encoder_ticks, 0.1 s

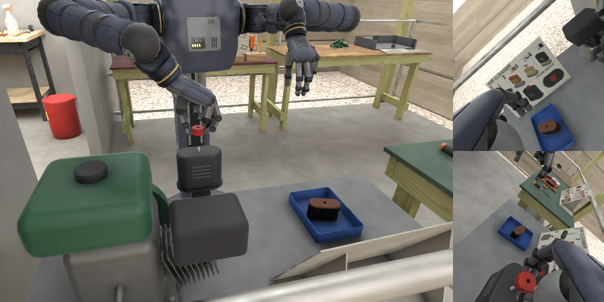R joints 98 41 -103 76 130 -62 -59, 595 -165 346, 0 1 -100, 13 99 1, 23, tips 14 27 124, 24 65 126, 6 65 125, -10 43 56, -22 41 51. L joints 93 51 -83 125 62 -82 68, 494 152 391, 0 1 -100, -99 12 0, 72, tips 16 -3 125, 24 -90 126, 7 -90 125, -10 -40 66, -21 -39 59. Torso joints 755. Base. Camera 1202 -332 633, -82 32 -48, 36 93 2
3168,2514,873,2910,3523,1347,1382,23,14,27,124,24,65,126,6,65,125,-10,43,56,-22,41,51,3104,2630,1103,3475,2756,1109,2821,72,16,-3,125,24,-90,126,7,-90,125,-10,-40,66,-21,-39,59,755,0,0,2048

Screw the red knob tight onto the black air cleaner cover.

3169,2516,872,2915,3521,1349,1384,9,17,49,117,22,51,121,6,56,122,-11,43,56,-22,41,51,3104,2631,1103,3477,2756,1109,2821,72,16,-3,125,24,-90,126,7,-90,125,-10,-40,65,-22,-39,59,755,0,0,2048
